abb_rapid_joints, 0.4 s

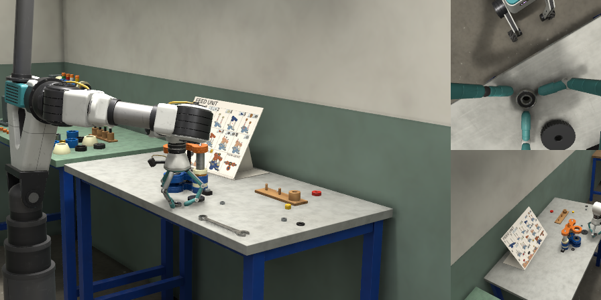R joints 90 57 -103 135 75 -80 50, 443 -184 -21, 0 0 -100, 86 51 0, 44, tips 0 -29 167, 25 14 167, -24 14 167. Torso joints 282. Base. Camera -711 -2015 644, 58 79 -21, 81 -59 1
MoveAbsJ [89.9,56.8,-102.5,135.2,75.3,-80.5,49.5], vmax, fine, tool0;
g_MoveTo 44.0;
Set_thumb [0.0,-28.5,167.1];
Set_index [24.8,13.8,167.1];
Set_middle [-24.4,14.3,167.2];
Set_torso [281.9];
Set_base [0.0,0.0,0.0];

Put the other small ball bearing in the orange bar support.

MoveAbsJ [89.9,56.8,-102.6,135.2,75.2,-80.4,49.5], vmax, fine, tool0;
g_MoveTo 33.2;
Set_thumb [0.0,-21.5,166.5];
Set_index [18.4,10.5,165.6];
Set_middle [-18.1,10.6,165.8];
Set_base [0.0,-0.1,0.0];
